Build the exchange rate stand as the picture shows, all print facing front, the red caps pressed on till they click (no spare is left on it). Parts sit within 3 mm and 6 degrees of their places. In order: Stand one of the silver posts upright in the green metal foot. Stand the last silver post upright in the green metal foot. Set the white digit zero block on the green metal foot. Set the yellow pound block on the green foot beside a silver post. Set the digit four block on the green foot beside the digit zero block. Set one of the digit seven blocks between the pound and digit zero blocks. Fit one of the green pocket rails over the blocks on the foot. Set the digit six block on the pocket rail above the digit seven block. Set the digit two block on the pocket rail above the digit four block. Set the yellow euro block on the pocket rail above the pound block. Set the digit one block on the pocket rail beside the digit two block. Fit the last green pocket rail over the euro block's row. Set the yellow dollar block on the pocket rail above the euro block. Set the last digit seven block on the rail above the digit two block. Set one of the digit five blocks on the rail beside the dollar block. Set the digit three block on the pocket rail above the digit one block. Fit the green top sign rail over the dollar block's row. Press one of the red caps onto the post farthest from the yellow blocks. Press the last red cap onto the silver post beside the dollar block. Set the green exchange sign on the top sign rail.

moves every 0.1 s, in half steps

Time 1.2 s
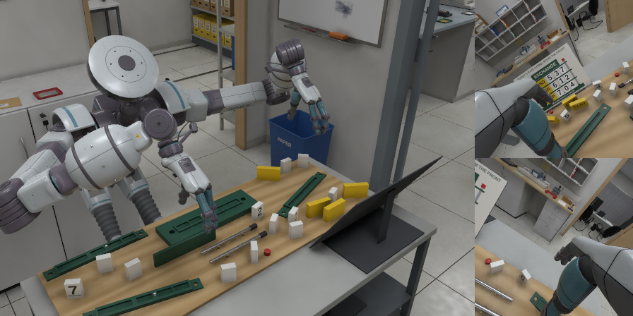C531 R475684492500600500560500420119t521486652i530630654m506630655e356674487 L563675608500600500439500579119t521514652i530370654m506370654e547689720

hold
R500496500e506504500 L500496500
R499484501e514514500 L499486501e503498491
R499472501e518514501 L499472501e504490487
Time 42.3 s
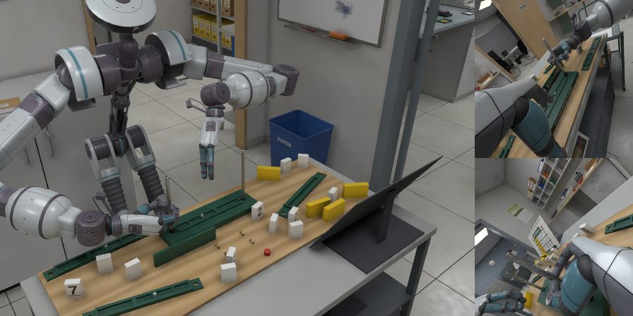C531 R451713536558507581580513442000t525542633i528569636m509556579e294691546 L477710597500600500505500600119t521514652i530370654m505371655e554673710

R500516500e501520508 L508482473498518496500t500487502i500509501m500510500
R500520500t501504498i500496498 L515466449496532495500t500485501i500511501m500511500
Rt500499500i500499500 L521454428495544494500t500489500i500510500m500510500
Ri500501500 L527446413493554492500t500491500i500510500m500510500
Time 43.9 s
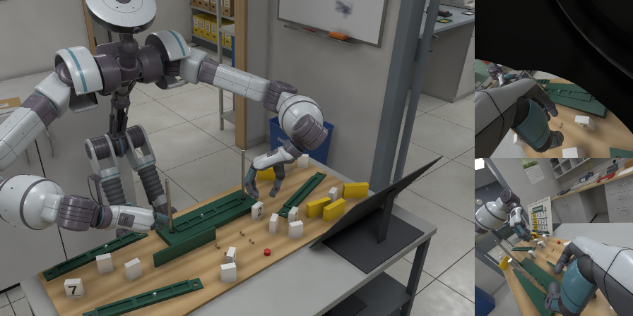C531 R440705516521560577593512466009t524537634i526579635m509554592e304683537 L527710549492599491600507494032t522469653i530416655m505416654e546671658

R478470473438460516500i500499500 L600542510511556488500
R475474476439458512500 L593536512511554486500i500499500m500499500e471456426
R473478482440458507500 L586536515509550484500e476442435
R470482487442456501500 L573528512508540486500e480442450
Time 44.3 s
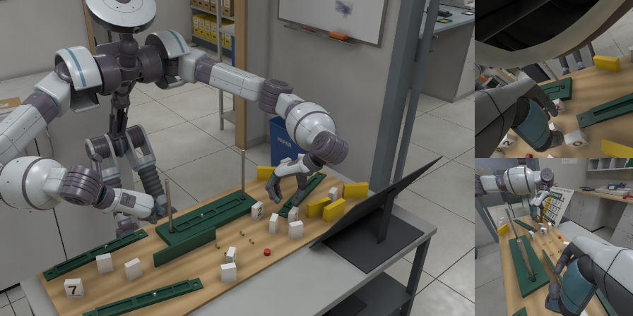C531 R434702510497588548599509489008t524538634i526579635m509554593e309676532 L545717552496600498591503459033t522469654i530416655m505415654e540664644

R464484488441456496500 L547528510506526489500e485466466
R456486485446454489500 L524524508504514491500
R450488480451454486500 L509516504
R450496480461460486500 L503508502
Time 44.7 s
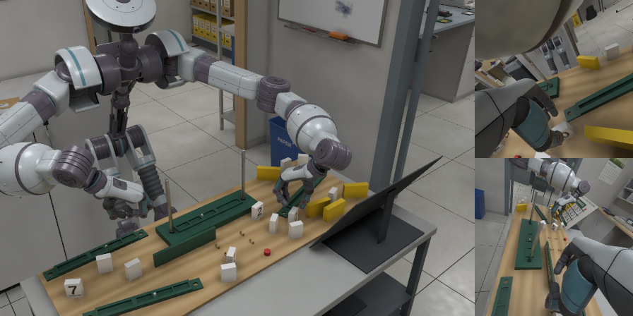C531 R425700505495599511598502518008t524538634i526579635m509554593e304671534 L550722553499600500587501451033t522469654i530416655m505415654e537660639

R459498482471470488500
R474500485484480491500
R489498492494490495500e486490505
hold
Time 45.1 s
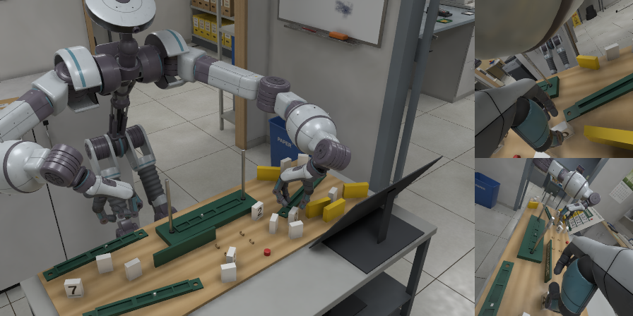C531 R420700502500600500595500530008t524538634i526579635m509554593e298670536 L550722553500600500587500451033t522469654i530416655m505415654e537660639

hold
hold
hold
Rt500496505i499506507m500500505
Rt500483515i497521517m499502523
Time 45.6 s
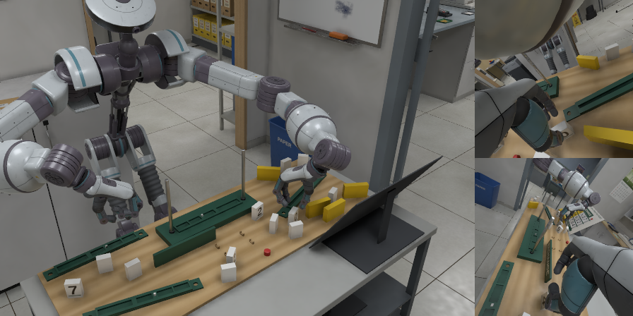C531 R420700502500600501595500530013t524535637i525583640m509554596e298669536 L550722553500600500587500451033t522469654i530416655m505415654e537660639

Rt499465519i500539518m497527550
Rt501457513i503538510m497567554
Rt499467504i506528501m499564535
Rt497483498m500542509
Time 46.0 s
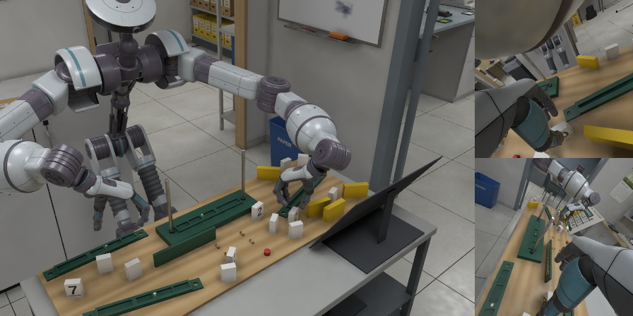C531 R420700502500600501595500530112t524489653i528627654m506616655e298669536 L550722553500600500587500451033t522469654i530416655m505415654e537660639

Rt497494498m500520500
Ri501501500
R500500500500498500500t500504501i501495501m500496500 L500504500
R501502498500492500500t500508501i500491501m500489499 L500522500
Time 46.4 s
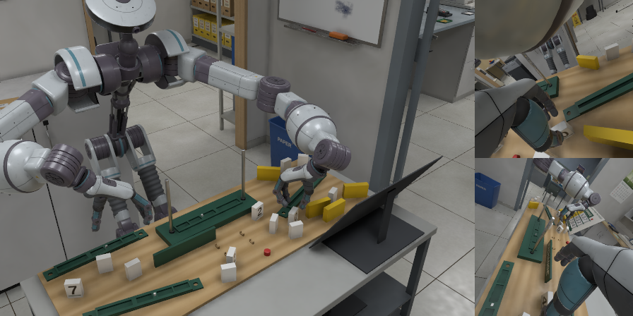C531 R420700502500600501595500530119t521487652i530628654m506627655e298669536 L550722553500600500587500451033t522469654i530416655m505415654e537660639

R502504497500482500500t500511501i500489501m500489500 L500542500
R505506494500472500500t500511500i500490500m500492500 L502550501500500503500
R504508491500464500500t500511500i500490500m500491500 L502544501t500497499i500502500m500502500
R506510489500458500500t500511500i500490500m500490500 L500530500t500493499i500505500m500505500
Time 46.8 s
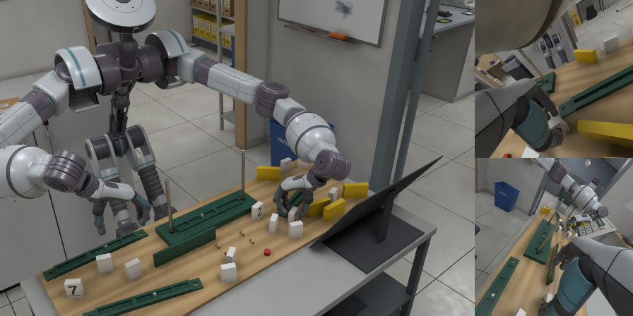C531 R421701501500600501587499550088t522503653i530612655m506611654e303671534 L550732554499600500587501451031t522468653i530417655m505416654e536665638

R506510489499454502500t500511500i500490500m500489500 L498514499t500494500
R506510489499450502500t500511500i500490500m500489500 Li500505500m500505500
R506512489499446502500t500511500i500489500m500489500 Lt500497500i500505500m500505500
R508514489500446503500t500510500i500489500m500489500e566504479 Lt500496500i500505500m500505500
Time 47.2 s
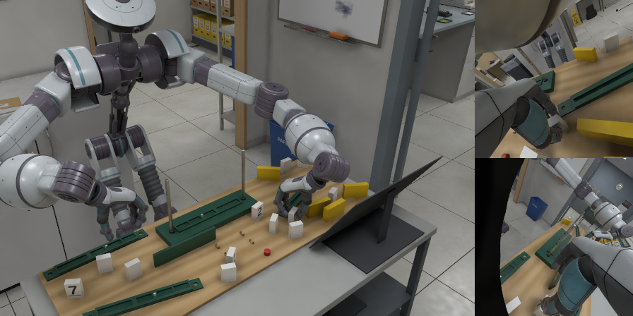C531 R422703499501600500563499577061t522517653i530599655m506597654e314675530 L550732553499600500587501451019t522462653i530423655m505423654e536666638

R508516489500446503500t500509500i500489500m500489500 Lt500495500i500505500m500505500
R507516488500446503500t500509500i500489500m500489500 Lt499500500i500501500m501500500
R507516488499446502500t500509500i500489500m500490500e560490483 Lt500492497i500506498m501502499
R507516488499448502500t500509500i500494500m500495500e552468481 Lt501482494i500511496m500505497
